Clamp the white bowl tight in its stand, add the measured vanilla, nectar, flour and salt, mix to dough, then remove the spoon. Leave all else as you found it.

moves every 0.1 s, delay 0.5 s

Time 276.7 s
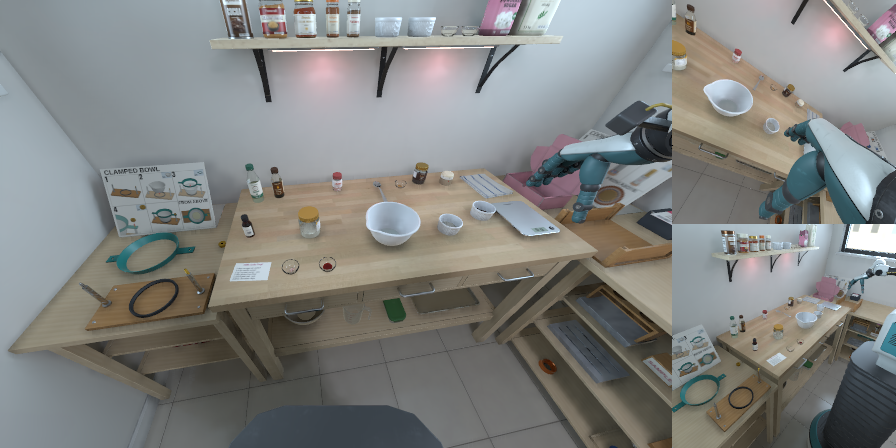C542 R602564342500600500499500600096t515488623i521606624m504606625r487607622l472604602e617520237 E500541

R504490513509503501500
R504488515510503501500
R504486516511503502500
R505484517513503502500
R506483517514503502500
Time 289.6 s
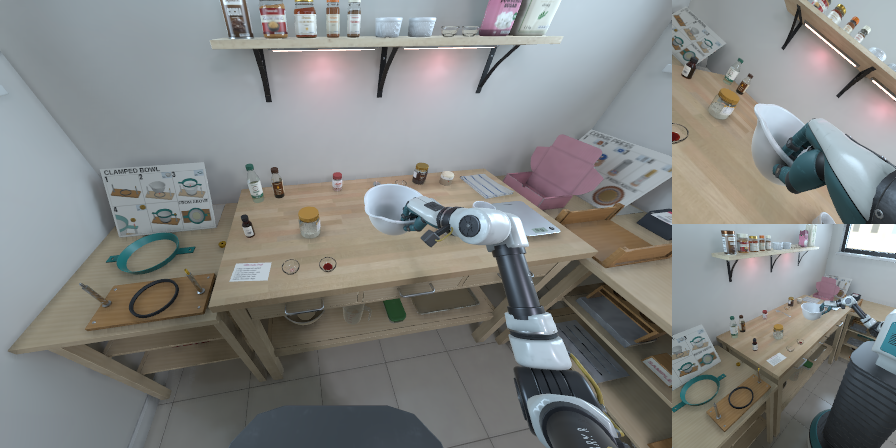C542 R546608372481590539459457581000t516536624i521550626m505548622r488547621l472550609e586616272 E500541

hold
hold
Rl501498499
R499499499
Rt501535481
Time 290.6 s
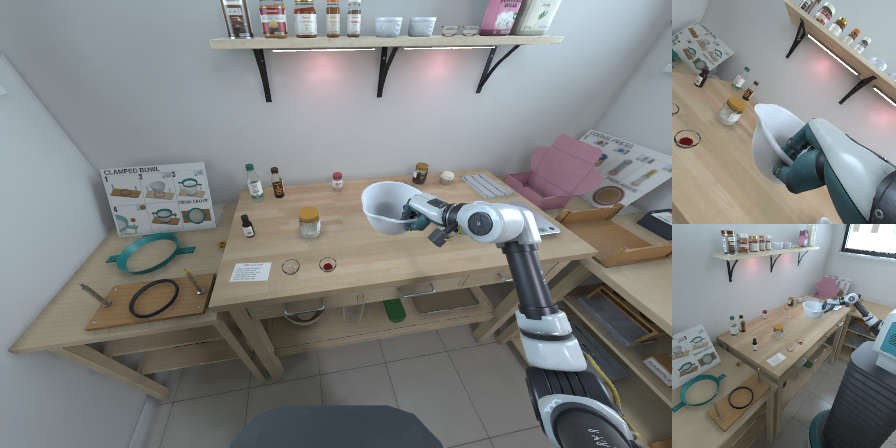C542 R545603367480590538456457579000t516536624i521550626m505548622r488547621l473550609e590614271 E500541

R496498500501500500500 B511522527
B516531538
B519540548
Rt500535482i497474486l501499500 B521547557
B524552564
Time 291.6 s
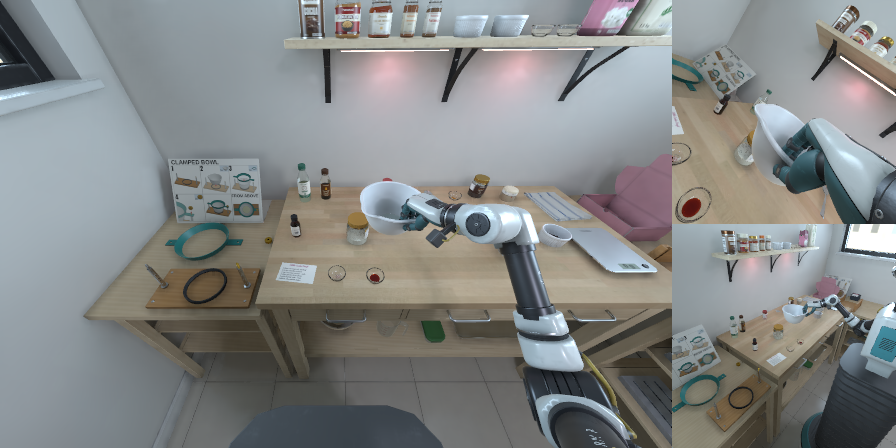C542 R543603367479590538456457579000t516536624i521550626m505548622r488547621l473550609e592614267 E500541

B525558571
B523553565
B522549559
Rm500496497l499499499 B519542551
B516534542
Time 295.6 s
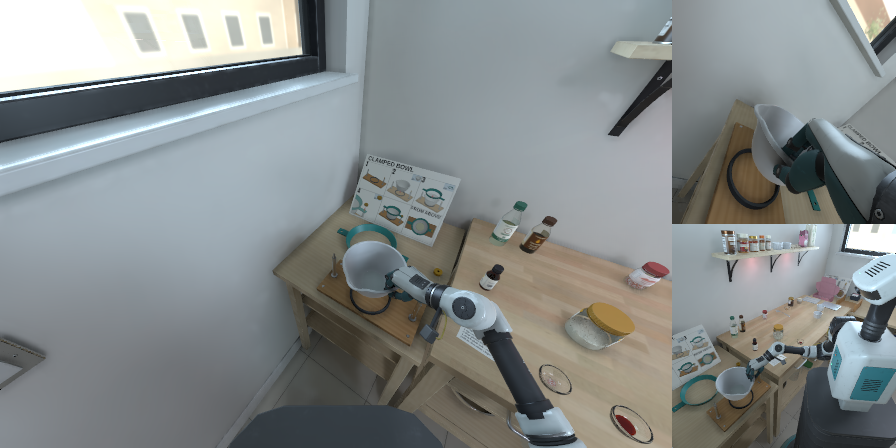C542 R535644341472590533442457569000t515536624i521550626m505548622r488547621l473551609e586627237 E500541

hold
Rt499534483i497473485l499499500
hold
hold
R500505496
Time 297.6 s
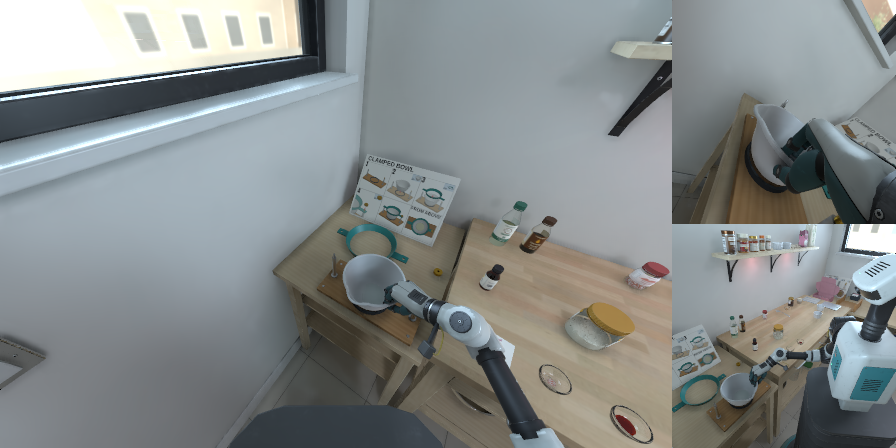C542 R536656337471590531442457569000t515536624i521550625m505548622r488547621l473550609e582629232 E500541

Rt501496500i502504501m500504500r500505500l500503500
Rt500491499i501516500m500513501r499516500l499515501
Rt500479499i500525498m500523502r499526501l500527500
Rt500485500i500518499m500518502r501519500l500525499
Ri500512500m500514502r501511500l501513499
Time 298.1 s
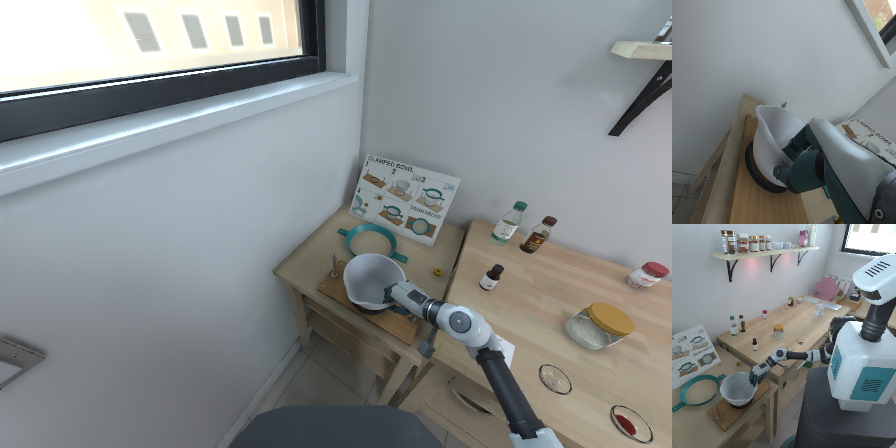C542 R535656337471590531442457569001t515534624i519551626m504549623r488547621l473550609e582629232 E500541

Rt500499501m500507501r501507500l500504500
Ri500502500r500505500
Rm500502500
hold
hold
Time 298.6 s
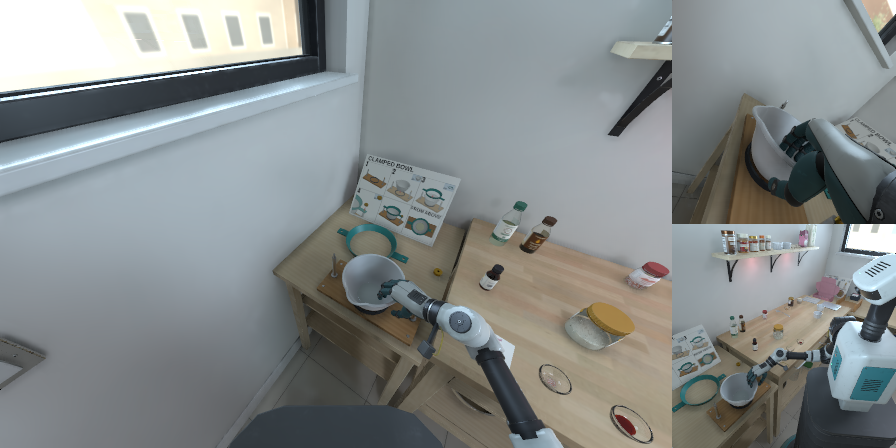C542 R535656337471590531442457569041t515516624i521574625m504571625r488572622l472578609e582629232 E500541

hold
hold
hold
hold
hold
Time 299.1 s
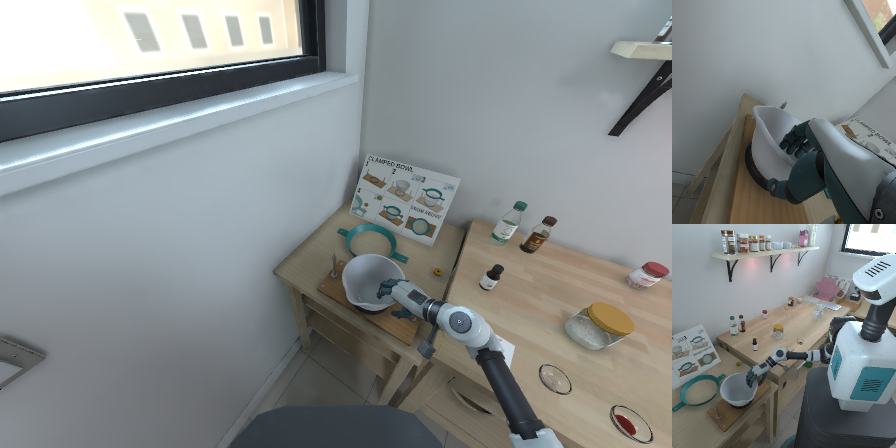C542 R535656337471590531442457569046t515516625i521577625m504577625r488578622l472580609e582629232 E500541

hold
hold
R501495498
R503488495
R505479493
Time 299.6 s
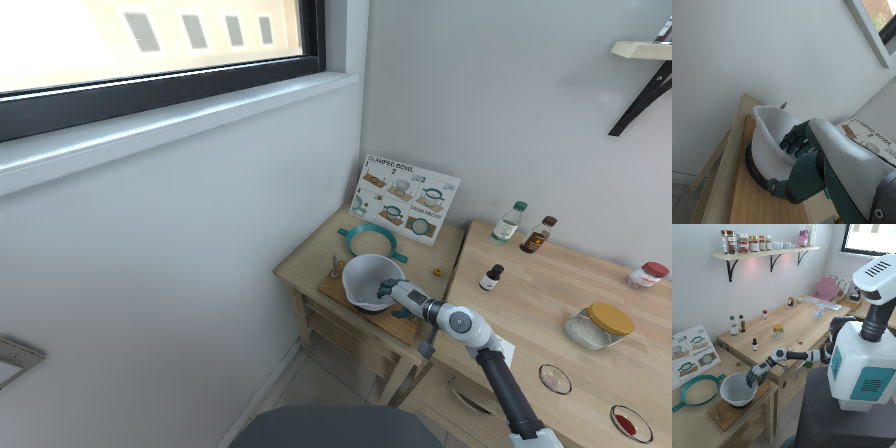C542 R535656337471590531442457569046t515516625i521577625m504577625r488578622l472580609e582629232 E500541

R505469494
R507464497502501501500
R510462503506502503500
R512465508510504506500
R514469512513506507500
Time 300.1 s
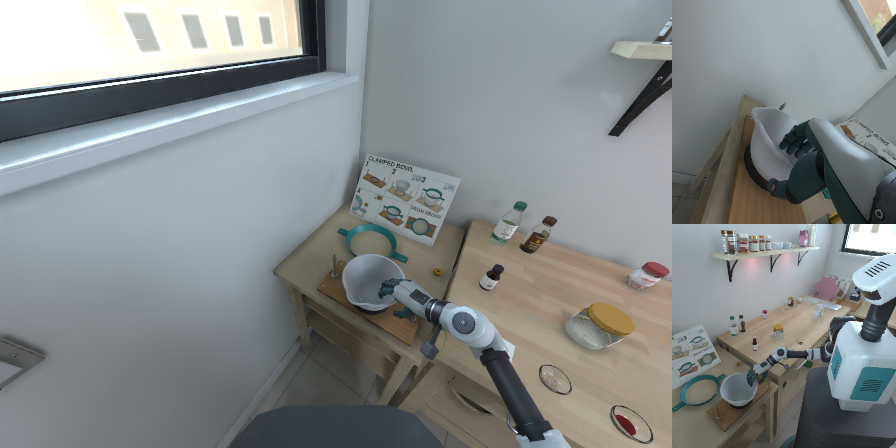C542 R536653336471590531442457569046t515516625i521577625m504577625r488578622l472580609e584628231 E500541

R514474512514507507500
R512479511513506506500
R509484509510505505500
R506489507506503503500
R503494504503502502500
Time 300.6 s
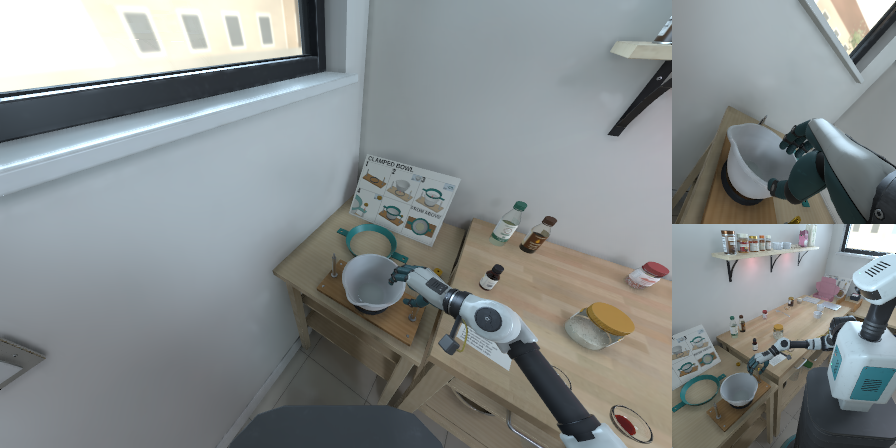C542 R541636337467585541447447567046t515516625i521577625m504577625r488578622l472580609e598618231 E500541

hold
hold
R498498501
hold
hold
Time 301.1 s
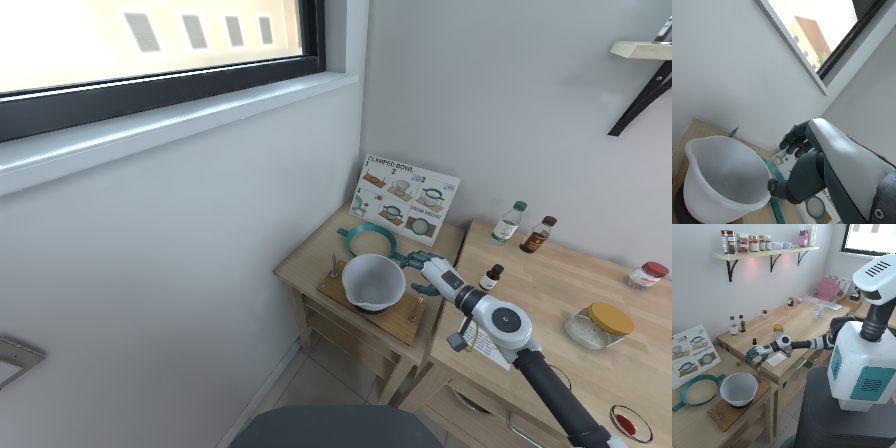C542 R547627342464574557458433561046t515516625i521577625m504577625r488578622l472580609e599616228 E500541

hold
hold
hold
hold
R497499501
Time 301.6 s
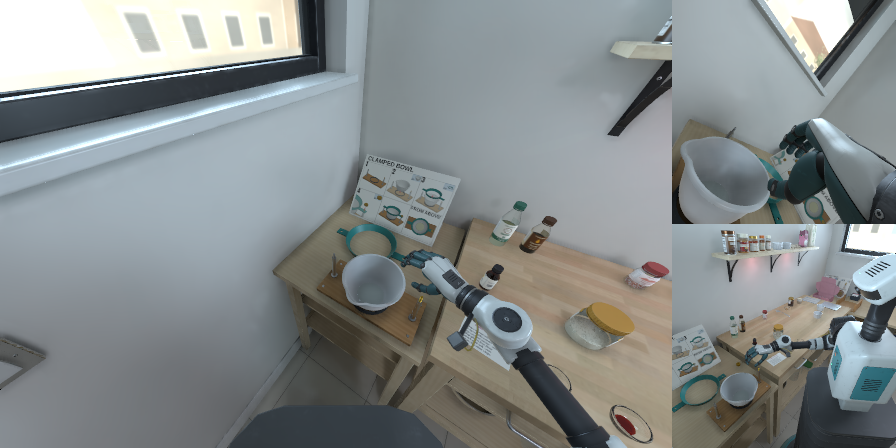C542 R547626342464573558459432560046t515516625i521577625m504577625r488578622l472580609e599616228 E500541

hold
hold
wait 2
R500499500
R502500500
R505501500499501500500
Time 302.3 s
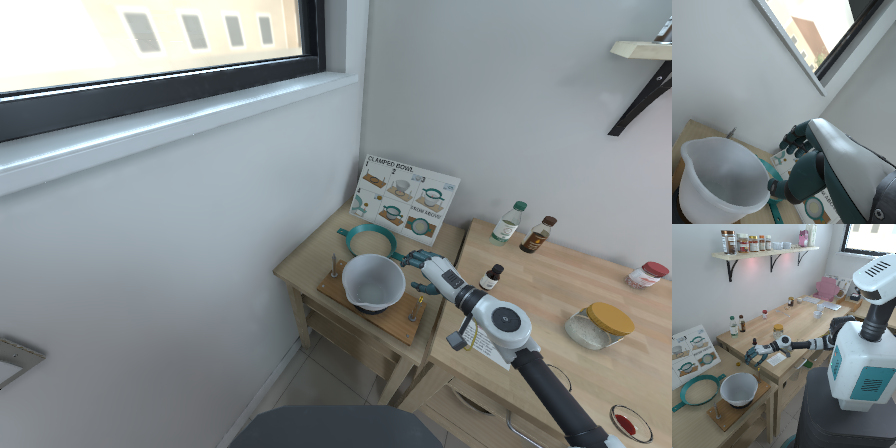C542 R547627342464573558459432560046t515516625i521577625m504577625r488578622l472580609e599617228 E500541

R508502500498503500500
R511503500497504499500
R514503500496504499500
R518504499495505499500
R521504500495506499500
R523505500495507499500
R525504501495508499500
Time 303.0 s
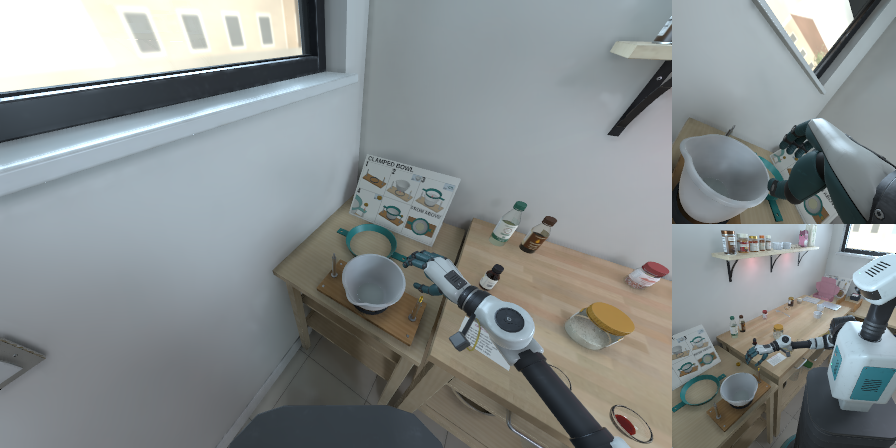C542 R549627342464574557460433562046t515516625i521577625m504577625r488578622l472580609e600615227 E500541

R526503501495508498500
R528502502495508498500
R528501502495509498500
R528500504495509497500
R528499505496510497500
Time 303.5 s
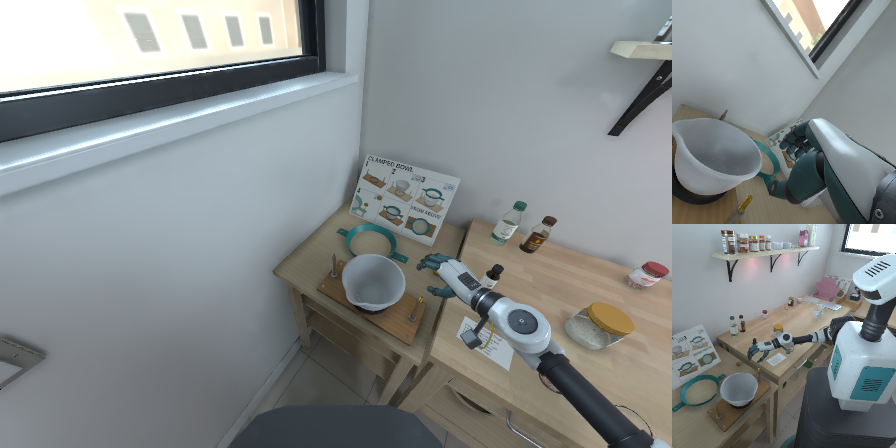C542 R560630342471579554465438571046t515516625i521577625m504577625r488578622l472580609e609605226 E500541

R528497507496510497500
R526496509497509496500e512458519
R523494511498509496500
R521492513498509496500
R517492514499508496500
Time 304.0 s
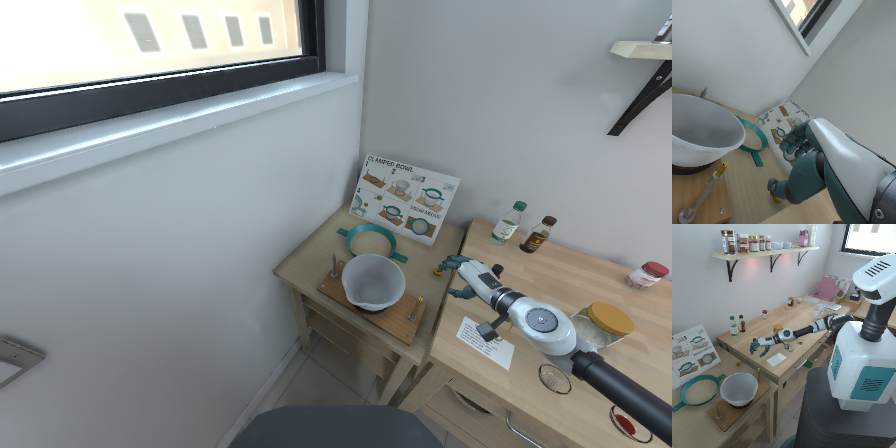C542 R575632342481584551475446580046t515516625i521577625m504577625r488578622l472580609e619587228 E500541

R514491516500507496500
R510490518501507496500
R506490519502506496500
R501491520503505496500
R496491521503504497500
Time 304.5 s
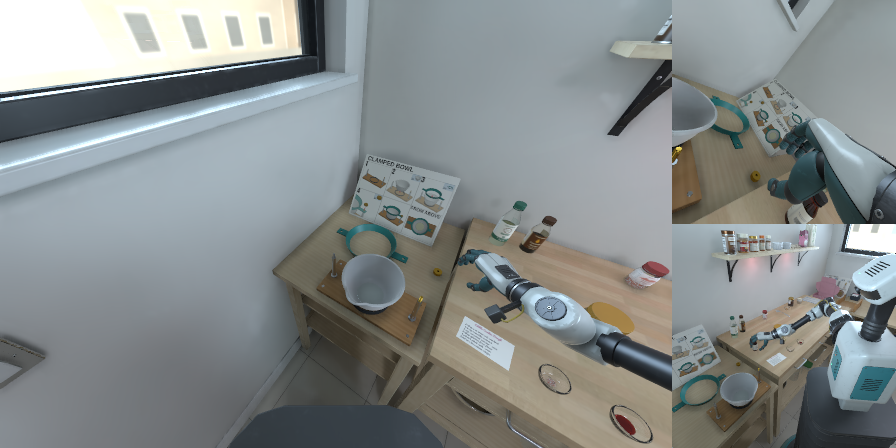C542 R589630347494587548486451586046t515516625i521577625m504577625r488578622l472580609e625565239 E500541

R492492521503503497500
R488493521504502498500
R484495520505501498500
R481496520505500498500
R478497518504499499500
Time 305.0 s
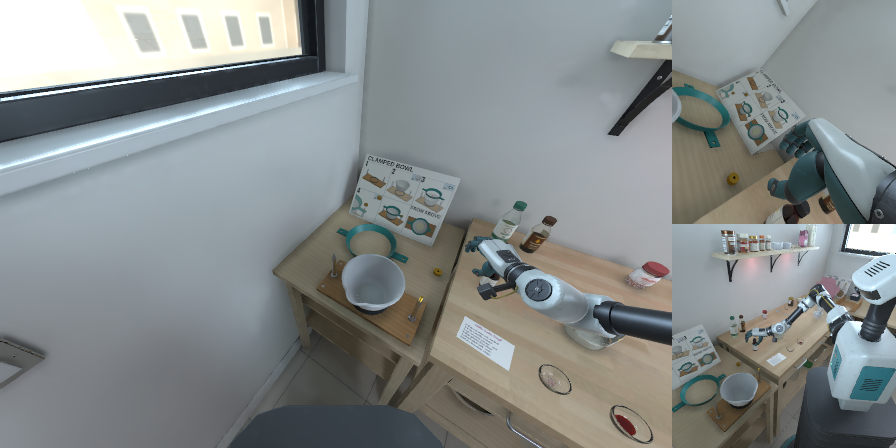C542 R594626356505586551492450586046t515516625i521577625m504577625r488578622l472580609e622546257 E500541

R477498517504499500500
R475499514505499500500
R475500512505498500500
R475501510504498500500
R477501509503498501500
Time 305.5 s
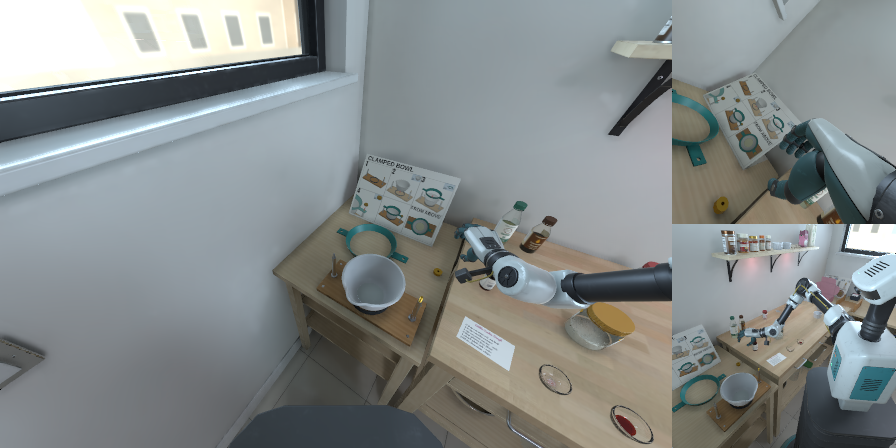C542 R589624367509582556493444583046t515516625i521577625m504577625r488578622l472580609e611537277 E500541

R478501507503498501500
R481501505503498501500
R484501503503498501500
R487500502
R490499501501499500500
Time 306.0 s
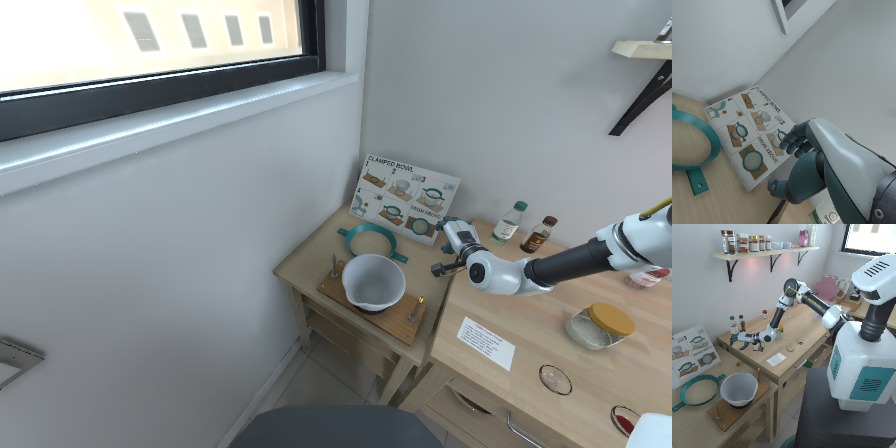C542 R577624374508578562491438578046t515516625i521577625m504577625r488578622l472580609e599535292 E500541

R493499500501499500500
hold
hold
hold
hold
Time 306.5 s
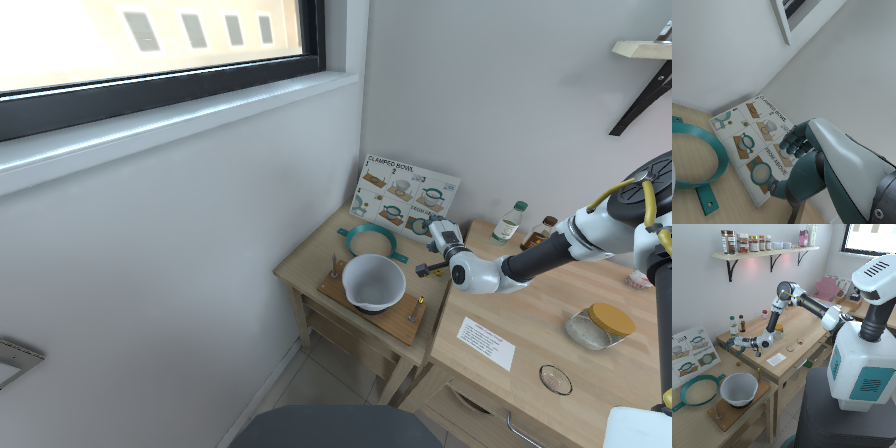C542 R568626377504575566490435575046t515516625i521577625m504577625r488578622l472580609e591536299 E500541

hold
R499498498
hold
R500498498
hold
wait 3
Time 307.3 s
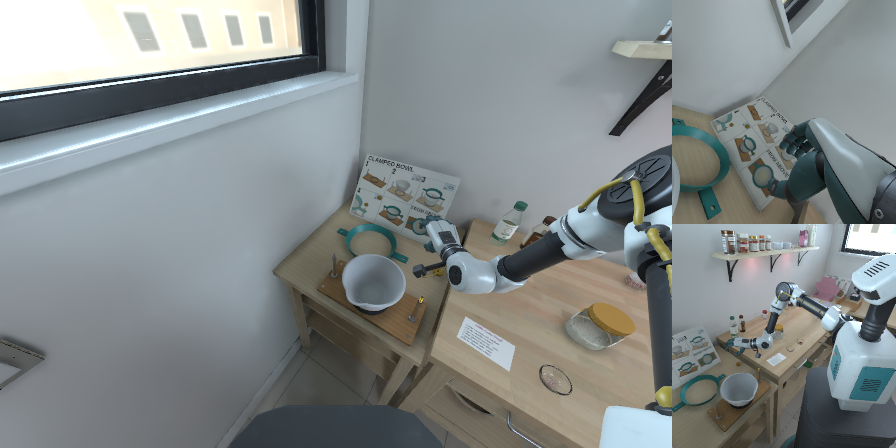C542 R567626378503575566489434575046t515516625i521577625m504577625r488578622l472580609e590536300 E500541

R501496500
R506492502501502499500
R513487504503503498500
R520482506504504497500
R527476508504505496500
R533472508504506496500
R538468508505507495500
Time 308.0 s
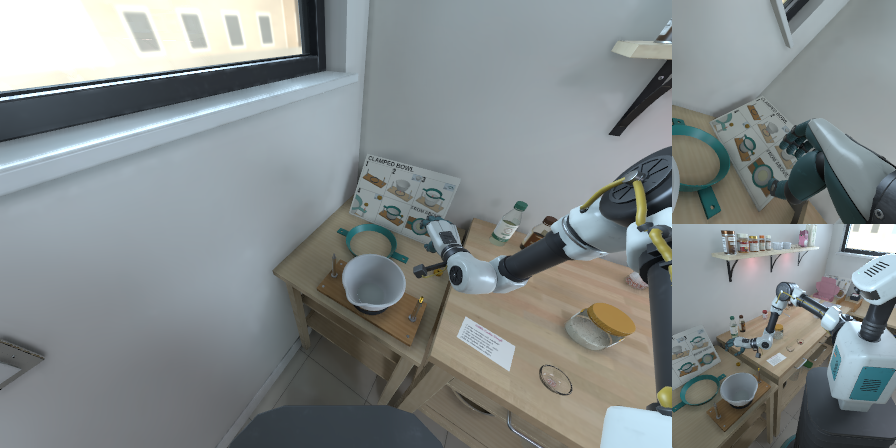C542 R567626378503575566489434575046t515516625i521577625m504577625r488578622l472580609e590536300 E500541

R544465506506508495500
R549462504507509495500
R555459501507511494500
R559458498507512494500
R561459494506512495500
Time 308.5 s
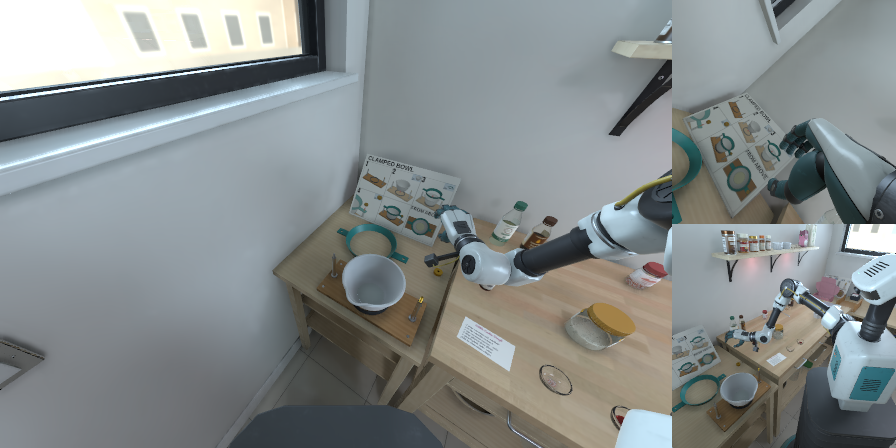C542 R579617382512570570491431572046t515516625i521577625m504577625r488578622l472580609e596533294 E500541

R562461489506513496500
R564464484506513497500
R564468479505514497500
R564473475504514498500
R562479472504514500500
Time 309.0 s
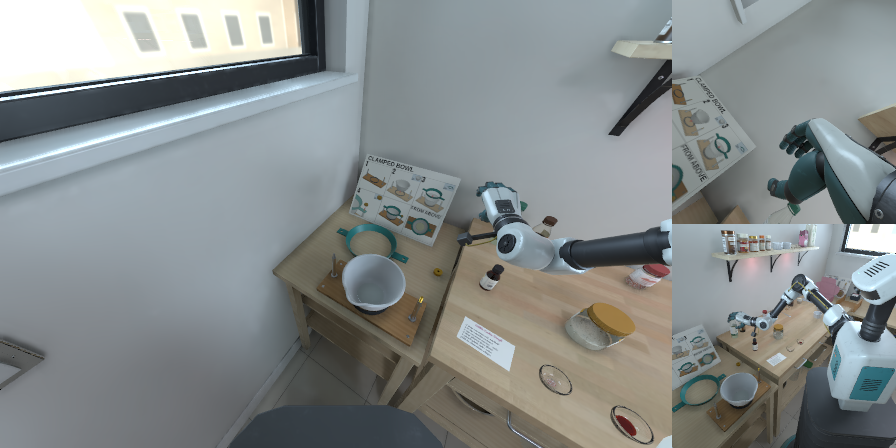C542 R606598384531560574496423564046t515516625i521577625m504577625r488578622l472580609e608531279 E500541

R558487470503513501500
R553494470503512502500
R547502471502511503500
R541510472501510504500
R534517475501508506500
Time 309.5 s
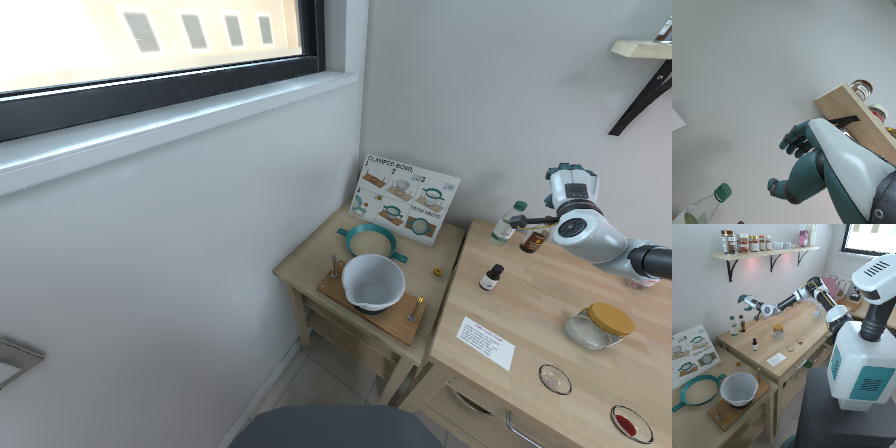C542 R640581376550552569506418557046t515516625i521577625m504577625r488578622l472580609e620539259 E500541

R527522479501507506500e496547487
R520526485500506506500e492546493
R512529490500504507500e490546498
R505532496500502508500
R499529501500501507500
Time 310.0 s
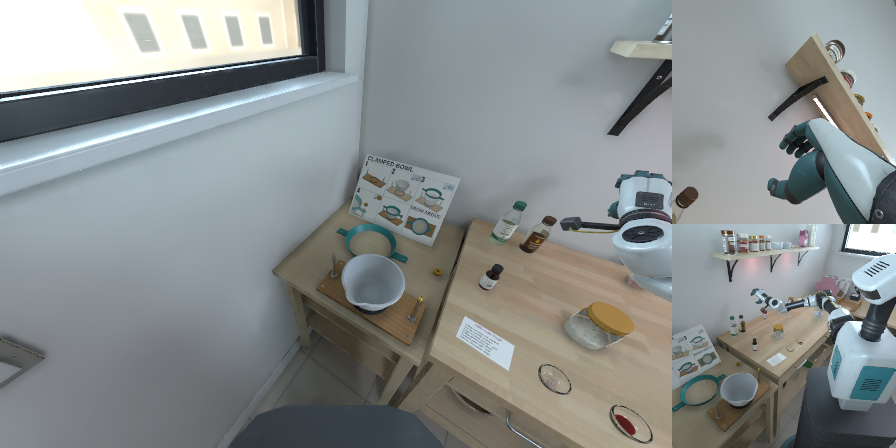C542 R668580362561552559521417551046t515516625i521577625m504577625r488578622l472580609e625558243 E500541

R494530506500500507500
R489529510501499506500
R486526513501498505500
R484523515500497505500
R483519516500497505500
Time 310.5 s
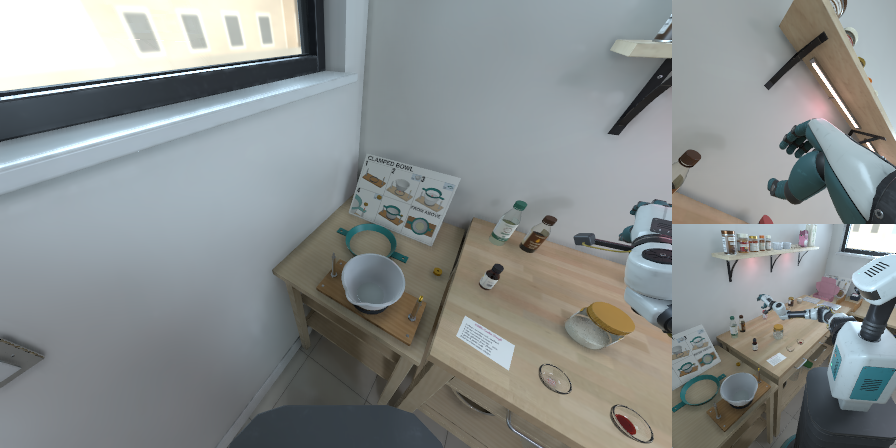C542 R678595356559560554536420549046t515516625i521577625m504577625r488578622l472580609e621581240 E500541

R482516516501497504500
R483512514501497503500
R484509513501497503500
R487506510
R490504508500498502500
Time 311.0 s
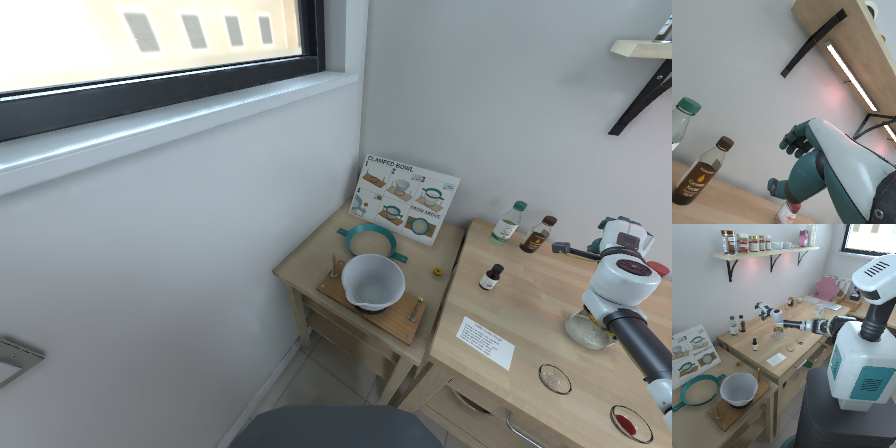C542 R673610361551566556543425549046t515516625i521577625m504577625r488578622l472580609e612599246 E500541

R493501505
hold
hold
hold
hold
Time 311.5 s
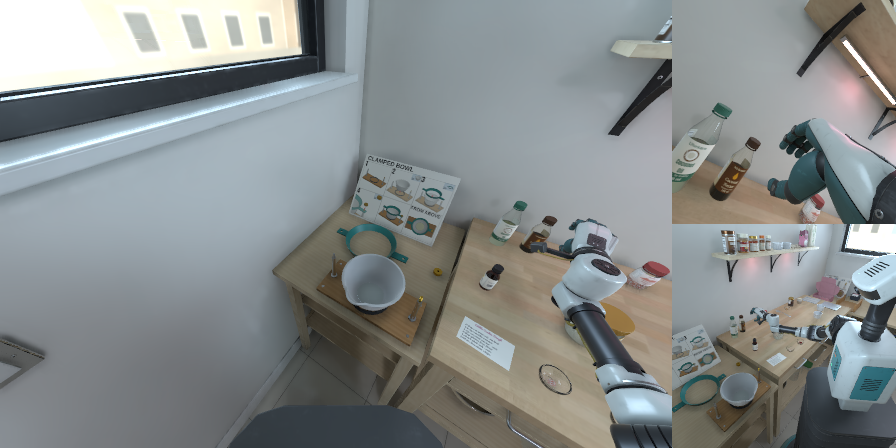C542 R665617368544568559545427551046t515516625i521577625m504577625r488578622l472580609e605607253 E500541

hold
hold
R498497500
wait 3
R489497502499497500500
R477496504497493500500
R462496508495489499500
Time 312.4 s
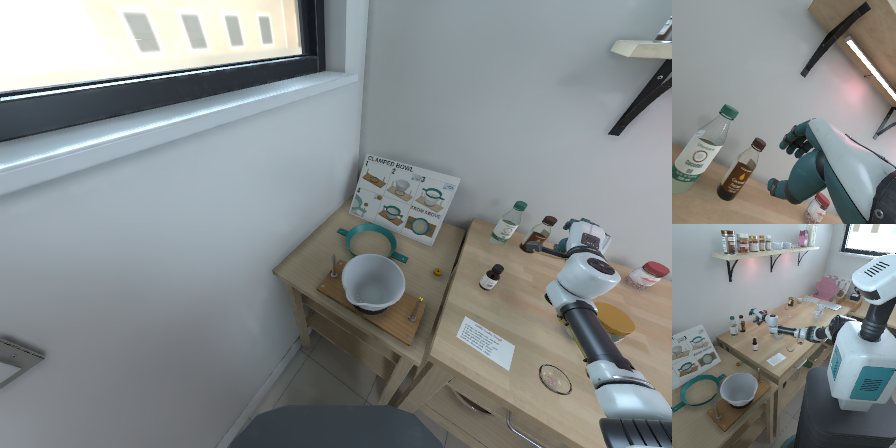C542 R663618370543568559545427552046t515516625i521577625m504577625r488578622l472580609e604608254 E500541

R452498510494486499500
R446503512493484500500
R444507513492483500500
R444513513492483500500
R445515513493484499500
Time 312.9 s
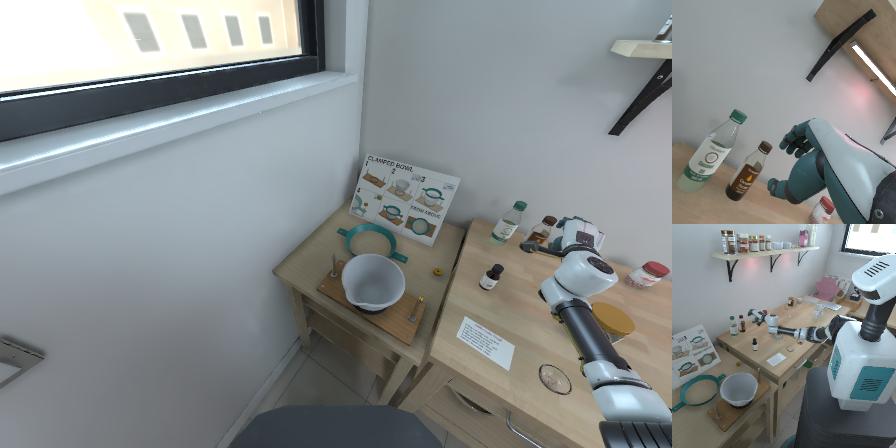C542 R657618371539570560542429556046t515516625i521577625m504577625r488578622l472580609e604608253 E500541

R446518513493484499500
R446518513493484500500
R446519513492484500500
R446518513492484500500
R445519513492483500500
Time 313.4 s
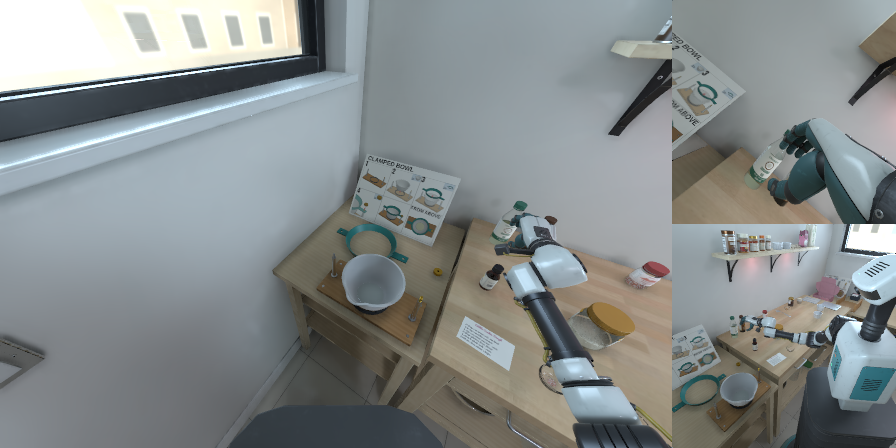C542 R630622377522577559523437574046t515516625i521577625m504577625r488578622l472580609e598614253 E500541

R446518512493483500500
R446518513493483499500
R447518513493484499500
R447520513493484500500
R447522512493484500500
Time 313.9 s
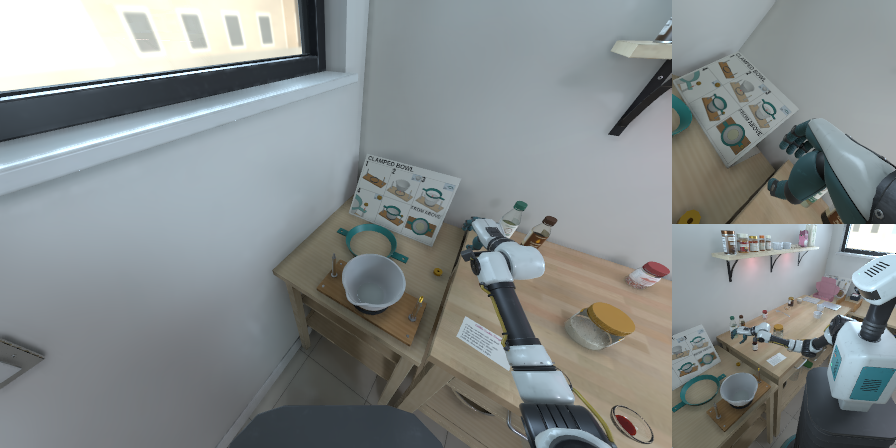C542 R602633384507585553501447585046t515516625i521577625m504577625r488578622l472580609e586622260 E500541

R449524512493485500500
R450525512493486500500
R454526511494487500500
R458526509495488500500
R467523507496490500500
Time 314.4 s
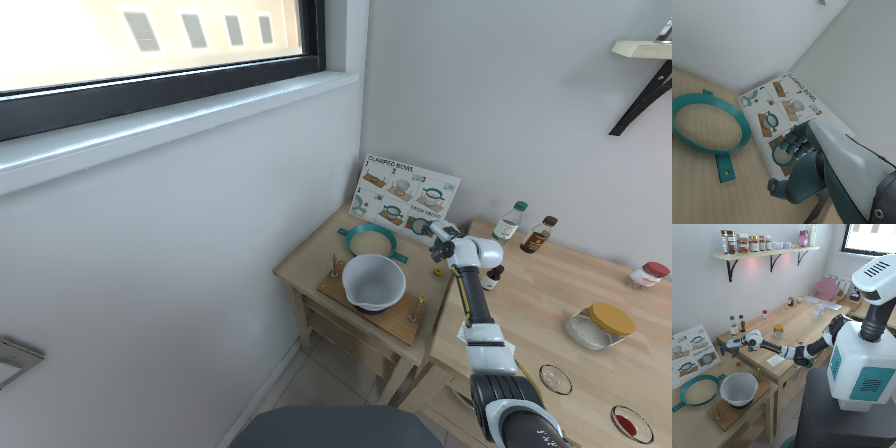C542 R575644390494591542475458587046t515516625i521577625m504577625r488578622l472580609e571625271 E500541

R473519505497492500500
R482512503498495500500
R489507502498497500500
hold
R498499499
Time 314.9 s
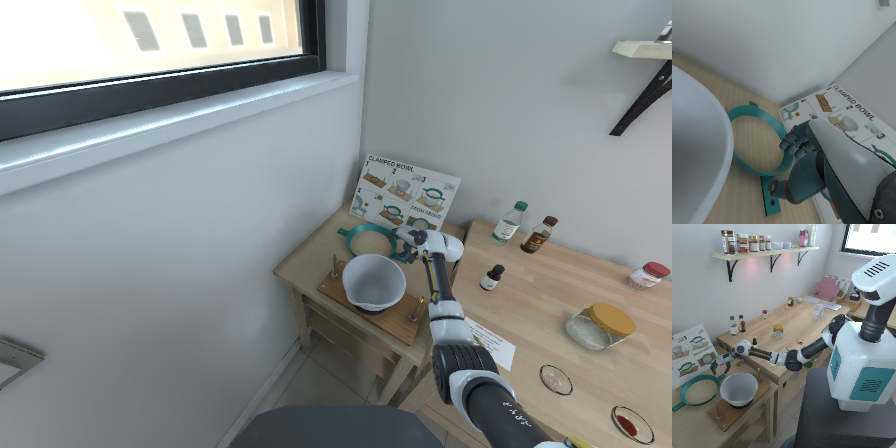C542 R551658395486595529455467583046t515516625i521577625m504577625r488578622l472580609e556622283 E500541

hold
hold
hold
hold
R500499500
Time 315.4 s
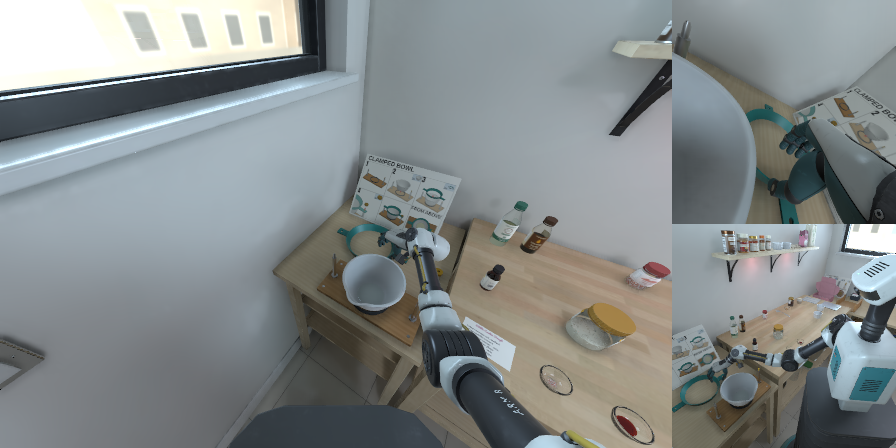C542 R545663397484596525449470581046t515516625i521577625m504577625r488578622l472580609e552619288 E500541

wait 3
R499507499500499499500t500506500i500495500m500495500r500495500l500496500
R499517499499499499500
R499524500498498498500t500506500i500495500m500495500r500495500l500496500
R500524501498498498500t500505500i500495500m500495500r500495500l500496500
R500518501t500505500i500495500m500495500r500495500l500496500
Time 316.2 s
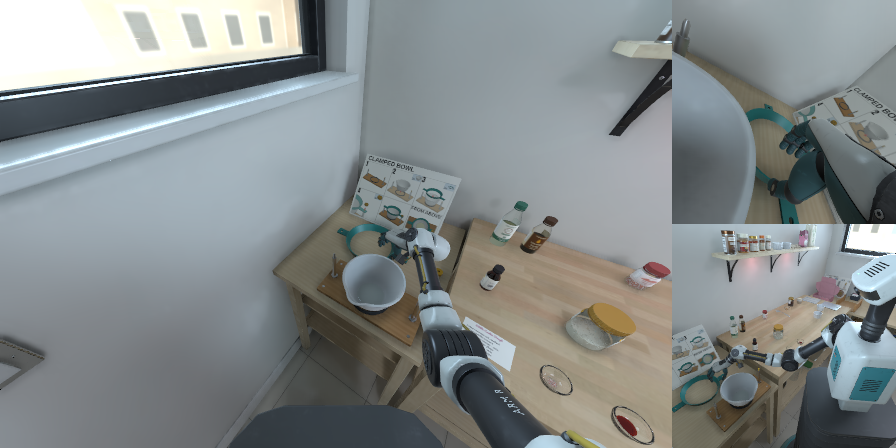C542 R545664397484596525449470581046t515516625i521577625m504577625r488578622l472580609e552618288 E500541

R500511499t500505500i500495500m500495500r500495500l500496500
Rt500505500i500495500m500495500r500495500l500495500
R499500498t500505500i500495500m500495500r500495500l500495500
R499500499499500500500t500505500i500495500m500495500r500495500l500495500
Rt500505500i500495500m500495500r500495500l500494500
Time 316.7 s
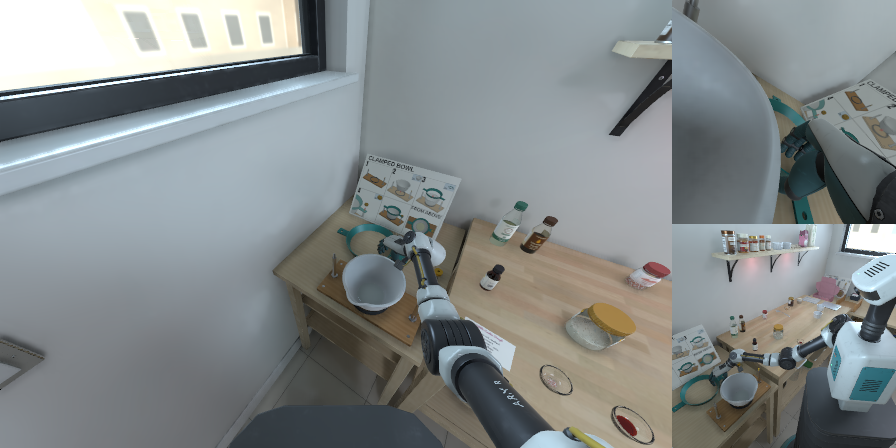C542 R545674397486596522446474580031t515524625i521570625m504570625r488570622l472574609e552615292 E500541

Rt500505500i500495500m500495500r500495500l500494500
Rt499505500i500494500m500495500r500495500l500494500
Rt499505500i500494500m500495500r500495500l500494500
Rt500501500i500494500m500495500r500495500l500494500
Rt500500499i500499499m500494499r500495500l500494500
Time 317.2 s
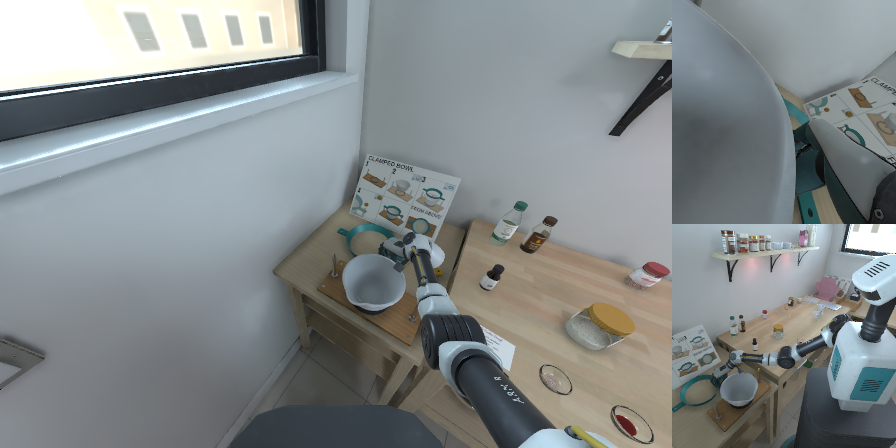C542 R545676398486597521446474580015t515532625i521562626m504562625r488562622l472566609e552614294 E500541

Rt501516494i500491496m500496498r500494500l500494500
Rt503532486i499485493m500495496
Rt506542477i499479490m500492494r501494497
Rt505540478r501492496l501497499
Rl501498499
